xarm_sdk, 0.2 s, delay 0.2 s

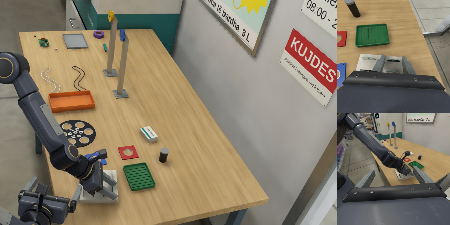R 354 -238 245, 57 78 -27, 81 -59 2, 110. L 576 -148 35, 67 -25 -70, -36 -93 0, 47. Camera 126 -936 1109, 48 62 -61, 85 -49 18
right.set_servo_cartesian([354.4, -237.9, 244.8, 175.9, -74.1, 58.2])
right.set_gripper_position(850)
left.set_servo_cartesian([576.4, -147.5, 35.4, -179.7, -45.8, -21.1])
left.set_gripper_position(366)

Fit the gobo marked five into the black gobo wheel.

right.set_servo_cartesian([354.3, -237.7, 244.9, 175.6, -74.1, 58.4])
left.set_servo_cartesian([575.5, -147.6, 35.5, -179.7, -45.7, -21.2])
left.set_gripper_position(309)
